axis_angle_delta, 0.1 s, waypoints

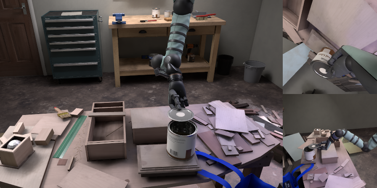R 663 5 183, 96 27 -2, -2 -3 -100, 0, tips 15 42 124, 21 54 125, 5 54 125, -12 43 56, -28 40 51. Base. Camera 1453 -13 662, -87 -14 -47, -16 99 -1

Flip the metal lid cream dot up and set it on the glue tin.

position: 0.7 0.2 -0.6; rotation: 0.85 -0.52 -0.11 1.0; thumb: 0.8 3.9 -2.4; index: -0.2 -2.2 -1.1; middle: 0.0 -1.9 -1.2; ring: 0.0 -0.1 0.0; little: 0.0 0.0 0.0
base: 0.0 0.0 0.0
